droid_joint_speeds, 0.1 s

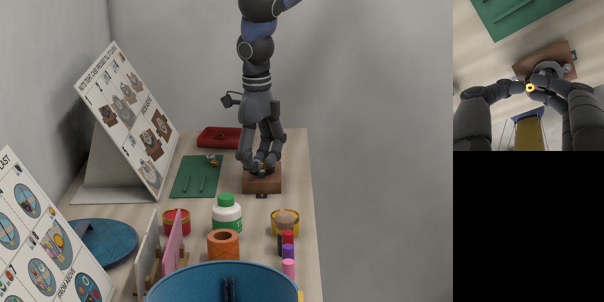R joints 114 44 -121 111 -72 11 -95, 720 -285 856, -1 0 -100, -38 -93 0, 5, tips 0 -16 158, 15 12 160, -15 12 159. Torso joints 585. Base. Camera 496 1182 1459, 19 -92 -36, -98 -18 -5

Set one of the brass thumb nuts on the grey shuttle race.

[-0.08, 0.05, 0.11, -0.02, -0.06, -0.01, 1.76, 1.00, 0.000, 0.000, 0.000, 0.000, 0.000, 0.000, 0.000, 0.000, 0.000, 0.001, 0.000, 0.000, 0.00]
